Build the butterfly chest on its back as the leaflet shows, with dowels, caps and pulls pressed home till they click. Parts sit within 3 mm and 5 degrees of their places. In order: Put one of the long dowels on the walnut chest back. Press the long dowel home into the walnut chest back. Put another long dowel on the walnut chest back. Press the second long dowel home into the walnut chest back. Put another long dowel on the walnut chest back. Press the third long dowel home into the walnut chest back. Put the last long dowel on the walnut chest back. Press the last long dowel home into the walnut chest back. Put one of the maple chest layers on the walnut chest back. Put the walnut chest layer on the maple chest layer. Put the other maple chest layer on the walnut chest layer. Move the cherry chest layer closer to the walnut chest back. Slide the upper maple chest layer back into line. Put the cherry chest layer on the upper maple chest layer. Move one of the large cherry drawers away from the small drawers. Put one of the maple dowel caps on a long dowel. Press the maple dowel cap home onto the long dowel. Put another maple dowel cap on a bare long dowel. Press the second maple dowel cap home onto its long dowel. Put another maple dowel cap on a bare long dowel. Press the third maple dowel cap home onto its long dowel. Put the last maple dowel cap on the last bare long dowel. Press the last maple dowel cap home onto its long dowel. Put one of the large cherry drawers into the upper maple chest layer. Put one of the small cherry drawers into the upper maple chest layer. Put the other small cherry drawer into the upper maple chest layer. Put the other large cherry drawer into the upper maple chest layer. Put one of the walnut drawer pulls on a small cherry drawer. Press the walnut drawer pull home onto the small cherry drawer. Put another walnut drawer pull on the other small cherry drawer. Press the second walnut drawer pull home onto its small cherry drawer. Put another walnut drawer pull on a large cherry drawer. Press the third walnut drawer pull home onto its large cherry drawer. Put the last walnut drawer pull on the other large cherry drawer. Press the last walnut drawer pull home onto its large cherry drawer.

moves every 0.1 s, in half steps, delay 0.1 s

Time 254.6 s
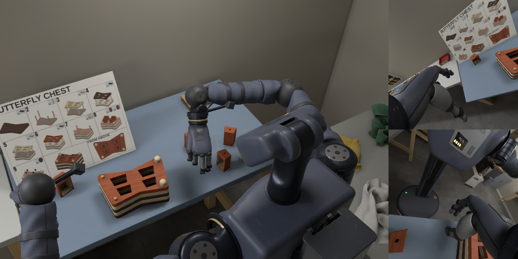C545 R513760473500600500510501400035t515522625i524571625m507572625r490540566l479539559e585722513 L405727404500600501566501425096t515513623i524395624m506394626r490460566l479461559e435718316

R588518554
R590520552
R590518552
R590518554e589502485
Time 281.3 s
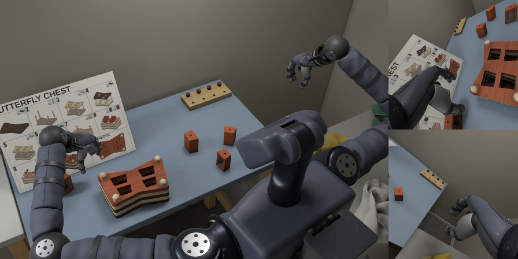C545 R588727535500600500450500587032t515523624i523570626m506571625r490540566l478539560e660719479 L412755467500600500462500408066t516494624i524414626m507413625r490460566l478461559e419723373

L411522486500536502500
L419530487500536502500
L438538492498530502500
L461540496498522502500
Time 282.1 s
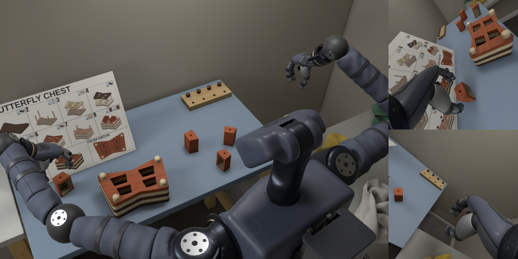C545 R588727535500600500450500587032t515523624i523570626m506571625r490540566l478539560e660719479 L391765464500600500433500426065t515493624i524414626m507413625r490460566l478461559e423724390

hold
hold
hold
hold
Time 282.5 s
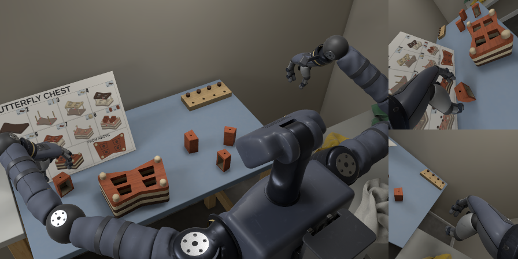C545 R588727535500600500450500586032t515523624i523570626m506571625r490540566l478539560e660719479 L391765464500600500433500426065t515493624i524414626m507413625r490460566l478461559e423724390

L502518502500502500500
L505536503
L502540502
L500530500
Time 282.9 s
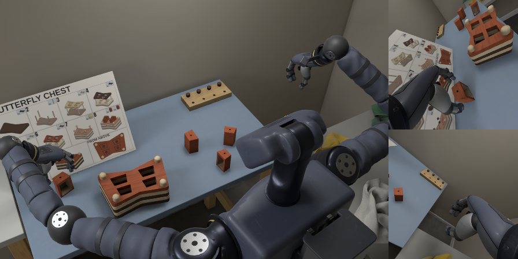C545 R588727535500600500450500586032t515523624i523570626m506571625r490540566l478539560e660719479 L391770465500600500433500426065t515493624i524414626m507413625r490460566l478461559e423727391

L500518500
hold
hold
hold
hold
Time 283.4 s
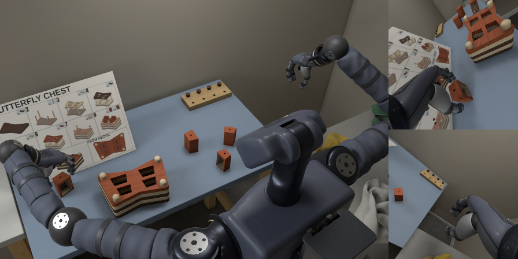C545 R588727535500600500450500586032t515523624i523570626m506571625r490540566l478539560e660719479 L391773465500600500433500426065t515493624i524414626m507413625r490460566l478461559e423728391

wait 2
Lt500495500i500504500m500505500
hold
Lt500495500i500505500m500505500
Lt500496500i500505500m500505500
Lt500496500i500505500m500505500
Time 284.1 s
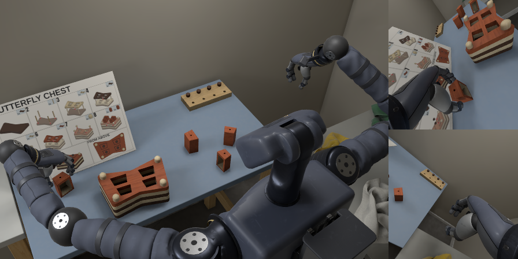C545 R588727535500600500450500586032t515523624i523570626m506571625r490540566l478539560e660719479 L391773465500600500433500426055t515488624i524419626m507418625r490460566l478461559e423728391

Lt500496500i500505500m500505500
Lt500496500i500505500m500505500
Lt500496500i500505500m500505500
Lt500501500i500500499m500505500
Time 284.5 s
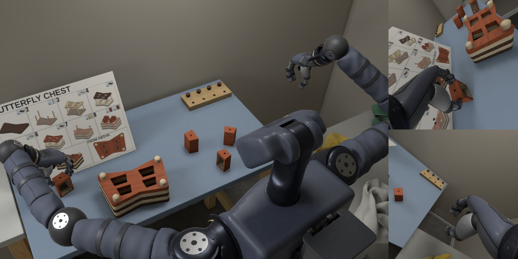C545 R588727535500600500450500586032t515523624i523570626m506571625r490540566l478539560e660719479 L391773465500600500433500426045t515485624i524424626m507425625r490460566l478461559e423728391

Lm500505500
Lt500496500i500503500m500501500
Lt501489499i500505500m500502499r500500498l501500499
Lt501484498i499507499m499504498r500500497l501500497
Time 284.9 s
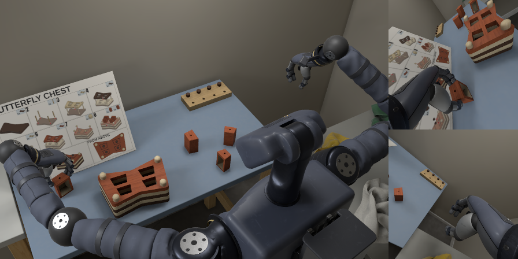C545 R588727535500600500450500586032t515523624i523570626m506571625r490540566l478539560e660719479 L391773465500600500433500426044t515485625i524425625m507428626r490460566l478461559e423728391

Li499507499
Lt501486498i499508499m500506498r500500497l501500497
Lr500500497
Ll500500498
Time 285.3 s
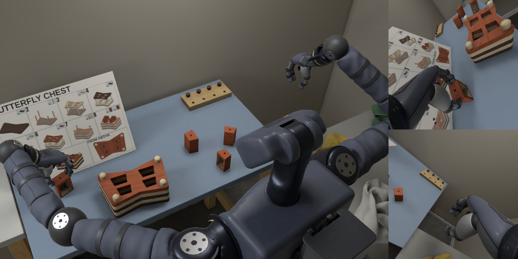C545 R588727535500600500450500586032t515523624i523570626m506571625r490540566l478539560e660719479 L391773465500600500433500426042t515483624i523425625m506428625r490460562l479460556e423728391

Lr500500497l500500498
hold
L500494500r500499497l500499498
L500484500498498500500
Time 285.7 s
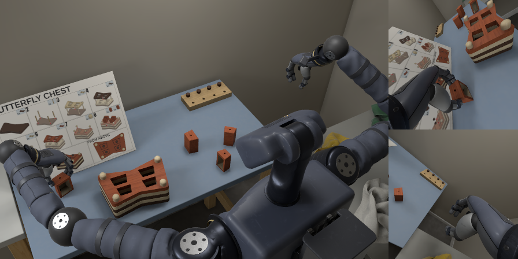C545 R588727535500600500450500586032t515523624i523570626m506571625r490540566l478539560e660719479 L391772465500600500433500426042t515483624i523426625m507428625r490460559l479460553e423728391

L502474498498490500500
L505470491500478500500r500499499l500499499e486488450
L509470480502466500500
L517470469500456500500
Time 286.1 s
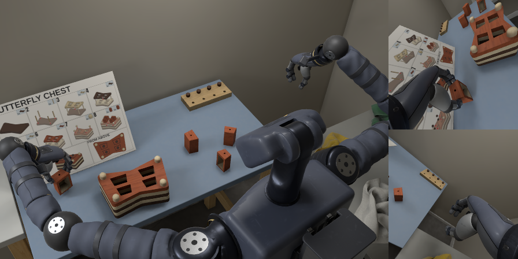C545 R588727535500600500450500586032t515523624i523570626m506571625r490540566l478539560e660719479 L392767463500600500444499417042t515483624i523426625m507428625r490459557l478459552e421726381

L522472462500448500500r499499499l500499499
L525474457502444498500
L529478455502444498500
L531480454500446498500
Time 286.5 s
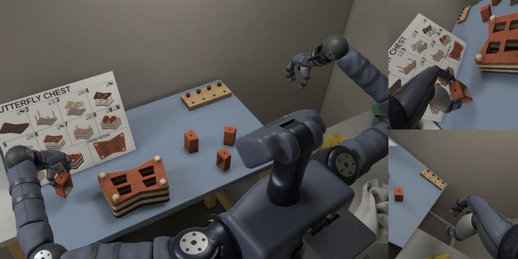C545 R588727535500600500450500586032t515523624i523570626m506571625r490540566l478539560e660719479 L397761454500600500481500402042t515483624i523426625m507428625r490458556l478458551e419724359

L531484456500446498500
L529484457500446498500
L531484456500446500500
L534482460500444500500
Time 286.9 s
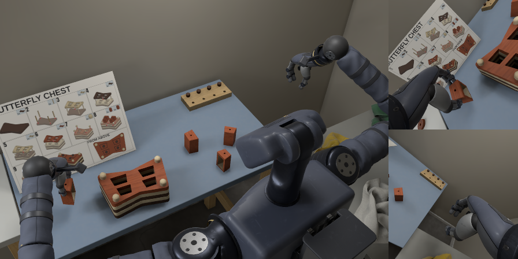C545 R588727535500600500450500587032t515523624i523570626m506571625r490540566l478539560e660719479 L403758444500600500521500402042t515483624i523426625m507428625r490458556l478458551e422721343

L539482465500444498500
L542480473500446498500
L546480482500446498500
L548480494500444498500e491490522
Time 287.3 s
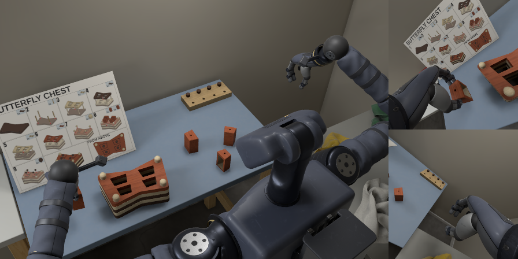C545 R588727535500600500450500587032t515523624i523570626m506571625r490540566l478539560e660719479 L412754438500600500558500419042t515483624i523426625m507428625r490458556l478458551e424720338

L550480508500444498500e482488550
L548480520500444500500
L543482529500444500500
L540482536500444498500
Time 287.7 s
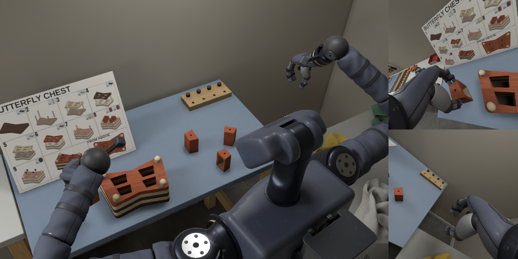C545 R588727535500600500450500587032t515523624i523570626m506571625r490540566l478539560e660719479 L422749441500600501586500450042t515483624i523426625m507428625r490458556l478458551e420718352

L539484538498446498500
L539488540498446500500e501472613
L539490540500444500500e510456608
L537490540500444500500e518432594
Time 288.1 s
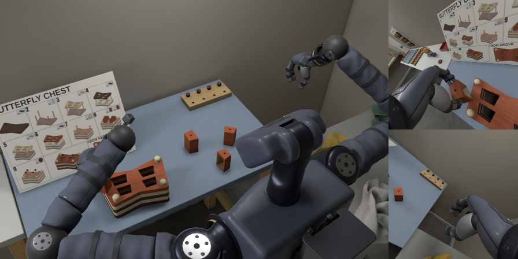C545 R588727535500600500450500586032t515523624i523570626m506571625r490540566l478539560e660719479 L431747450500600501599500488042t515483624i523426625m507428625r490458556l478458551e420713375

L537494540500446498500e529416588
L537498540500446500500e536418583
L532508533500450500500e537442575
L522518523500456500500e530470558
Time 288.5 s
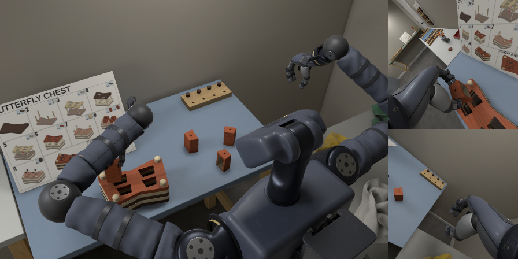C545 R588727535500600500450500587032t515523624i523570626m506571625r490540566l478539560e660719479 L438747458500600501596500527042t515483624i523426625m507428625r490458556l478458551e427697393

L510520513500470500500t500486498m499505500r500499499e518490536
hold
hold
L502498498502500500500
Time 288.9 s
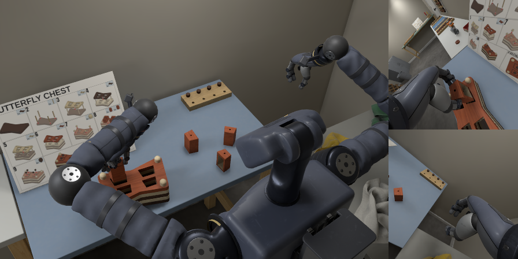C545 R588727535500600500450500586032t515523624i523570626m506571625r490540566l478539560e660719479 L439749460499600500592500540042t514483624i523426625m506428626r490457556l478458551e429696398

hold
hold
hold
L498500500
hold
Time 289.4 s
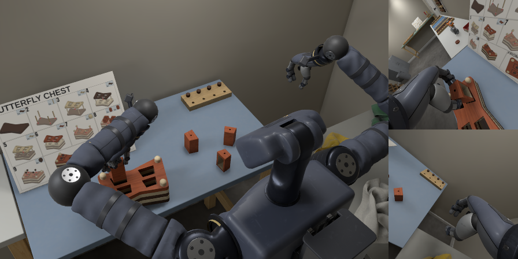C545 R588727535500600500450500586032t515523624i523570626m506571625r490540566l478539560e660719479 L440749460499600501592500540042t514483624i523426625m506428626r490457556l478458551e429696398

L500500500
hold
L502506500498498500500
L502518502494496499500e509494515
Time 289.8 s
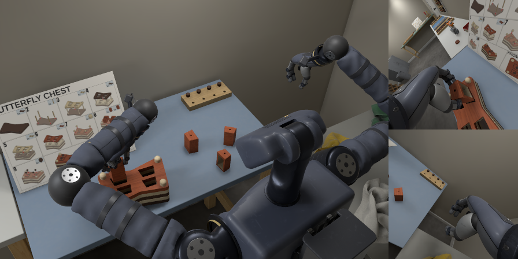C545 R588727535500600500450500586032t515523624i523570626m506571625r490540566l478539560e660719479 L440750460499600501591500541042t514483624i523426625m506428626r490457556l478458551e429696398

L500524502492496499500e509494517
L500520502t502486498i500508499m500506498e508494513
L500514500e502496502
L500506500
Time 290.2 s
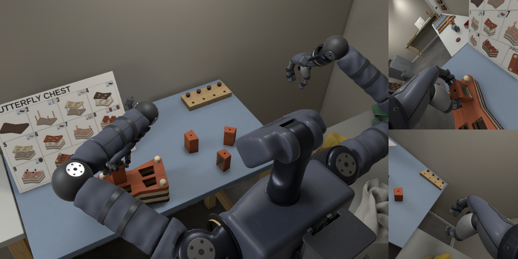C545 R588728535500600500450500587032t515523624i523570626m506571625r490540566l478539560e660719479 L440754460500600497591502542042t514483624i524426626m506428626r490457556l478458551e430695401

hold
hold
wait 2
L500516498e502494502
L500534498e507490507
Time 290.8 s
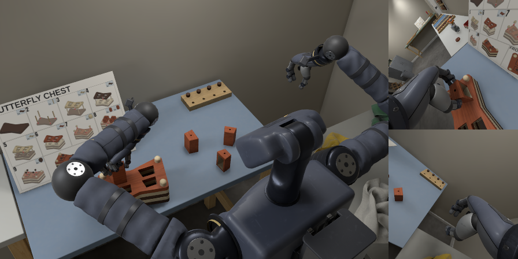C545 R588727535500600500450500586032t515523624i523570626m506571625r490540566l478539560e660719479 L440755460500600497591502542042t514483624i524426626m506428626r490457556l478458551e431694401

L500544500e508492509
L500544500e508494511
L500536500e506500511
L500526500
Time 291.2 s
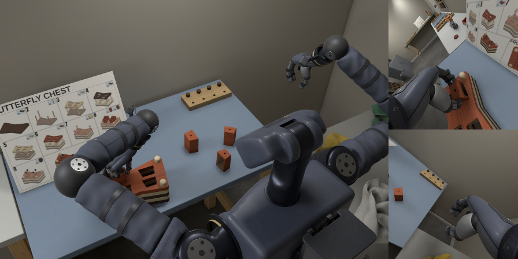C545 R588727535500600500450500587032t515523624i523570626m506571625r490540566l478539560e660719479 L440764460500600497591502542042t514483624i524426626m506428626r490457556l478458551e432693403

L500514500
Lt503486498i498509498m500505498
hold
hold
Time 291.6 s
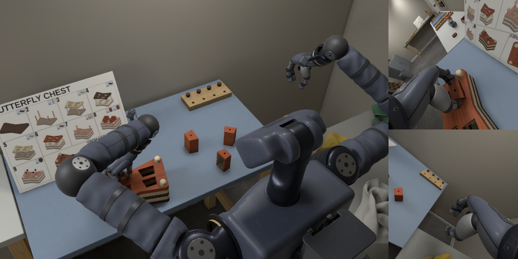C545 R588727535500600500450500586032t515523624i523570626m506571625r490540566l478539560e660719479 L440766460500600497591502542042t515483624i524426625m506428626r490457556l478458551e432694403

Lt501493499i500504499m500503499
L500498498t499500500i501500500m500500501
Lt500501500i501498500m500498500
L500496500t500502500i500497500m500497500
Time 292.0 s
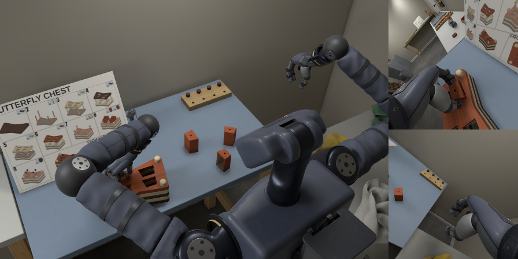C545 R588727535500600500450500586032t515523624i523570626m506571625r490540566l478539560e660719479 L440766460500600497591502542045t515485625i524425625m506427626r490457556l478458551e432694403

L500488500t500503500i500496500m500496500
L500480500t500507500i500493500m500490500r500501502l500501501
L500468498504500499500t500504500r500502506l501502505e504474489
L500464498506500499500r500501504l500501503e510458484
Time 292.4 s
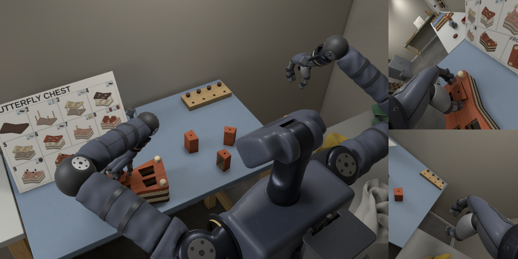C545 R588727535500600500450500587032t515523624i523570626m506571625r490540566l478539560e660719479 L440762460500600498591501542058t515490625i524418625m506418626r490459558l478459552e432691402

L500474498r500503504l501502505e509468490
L500490500502500500500r500501505l500500503
Ll500500502
Lr500499503l500500502
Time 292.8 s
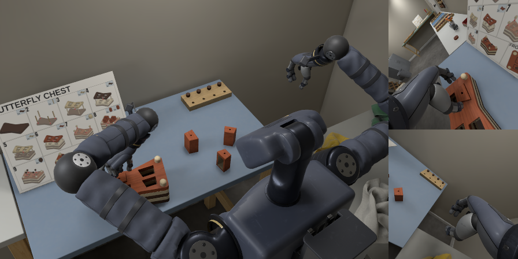C545 R588727535500600500450500587032t515523624i523570626m506571625r490540566l478539560e660719479 L440759460500600500591500542059t515490624i524417625m506416626r490460564l478460557e433687400

L503500504500502500500t500499500i500501500m500501499r500499502l501501503
L516500526500510500500t501494500i499503500m500503499r500500501l501501502
L531500552500520500500t500499500i500501500m500501500
L543500574500530500500
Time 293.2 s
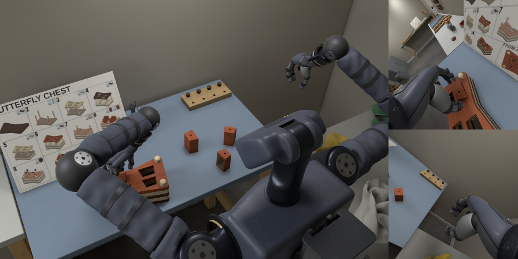C545 R588727535500600500450500586032t515523624i523570626m506571625r490540566l478539560e660719479 L443759465500600500594500535054t515487624i524419625m506418625r490460566l479461559e435688405

L549500587500534500500t500502500i500499500e540500560
L552498591500536500500e544500560
L551498589500538500500e546506559
L555500586500538500500e545508553
